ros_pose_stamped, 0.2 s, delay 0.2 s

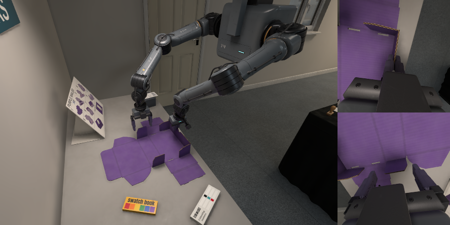R 573 -129 87, -1 4 -100, 100 -1 -1, 94. L 385 -55 60, -5 -34 -94, -100 2 5, 6. Base. Camera 833 718 760, -38 -74 -55, -89 45 2
right_pose: {position: {x: 0.5731, y: -0.1291, z: 0.0869}, orientation: {x: -0.712, y: -0.702, z: -0.012, w: 0.017}}
right_gripper: {position: 0.0938}
left_pose: {position: {x: 0.3849, y: -0.0547, z: 0.0596}, orientation: {x: 0.693, y: -0.700, z: 0.105, w: 0.139}}
left_gripper: {position: 0.0064}
base: {forward: 0.0000, left: 0.0000, turn_left: 0.000}

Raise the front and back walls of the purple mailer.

right_pose: {position: {x: 0.5692, y: -0.1304, z: 0.0489}, orientation: {x: -0.712, y: -0.702, z: -0.013, w: 0.012}}
left_pose: {position: {x: 0.3819, y: -0.0558, z: 0.0516}, orientation: {x: 0.692, y: -0.700, z: 0.105, w: 0.142}}
left_gripper: {position: 0.0000}
base: {forward: 0.0000, left: -0.0001, turn_left: 0.000}
